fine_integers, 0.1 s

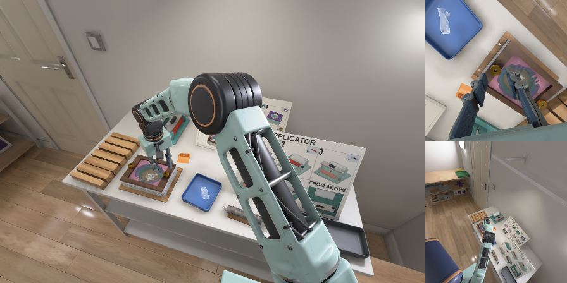R 396 491 124, 1 1 -100, -81 58 0, 40. Base. Head 17 46. Camera -3 159 766, 67 21 -72, 30 -96 0
39647,49125,12423,-14245,27790,101,3999,0,0,0,3001,7995

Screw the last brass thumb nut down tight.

39552,49096,12323,-20155,23899,31,4000,0,-17,0,2999,7995
